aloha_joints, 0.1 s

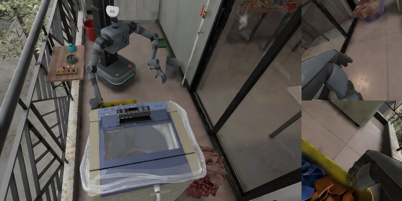R joints -5 38 2 56 36 -32 20, 367 -644 98, -10 9 -99, 77 -63 -14, 0, tips 17 39 124, 24 53 126, 6 54 124, -13 52 121. L joints 53 49 -79 98 26 -57 81, 619 116 316, 0 0 -100, -100 0 0, 96, tips 17 13 122, 29 -106 123, 6 -107 125, -18 -107 121. Torso joints 166. Base. Camera 1363 -1221 1770, -33 54 -77, 79 61 9
[0.917, 0.856, -1.381, 1.703, 0.453, -0.995, 1.414, 1.00, 0.017, 0.013, 0.122, 0.029, -0.106, 0.123, 0.006, -0.107, 0.125, -0.018, -0.107, 0.121, -0.093, 0.672, 0.034, 0.973, 0.621, -0.560, 0.346, 0.00, 0.017, 0.039, 0.124, 0.024, 0.053, 0.126, 0.006, 0.054, 0.124, -0.013, 0.052, 0.121, 0.166, 0.000, 0.000, 0.000]

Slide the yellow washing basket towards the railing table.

[0.917, 0.856, -1.381, 1.703, 0.453, -0.995, 1.414, 1.00, 0.017, 0.013, 0.122, 0.029, -0.106, 0.123, 0.006, -0.107, 0.125, -0.018, -0.107, 0.121, -0.079, 0.680, 0.029, 0.944, 0.643, -0.552, 0.324, 0.00, 0.019, 0.057, 0.118, 0.023, 0.043, 0.122, 0.006, 0.053, 0.124, -0.013, 0.050, 0.120, 0.166, 0.000, 0.000, 0.000]
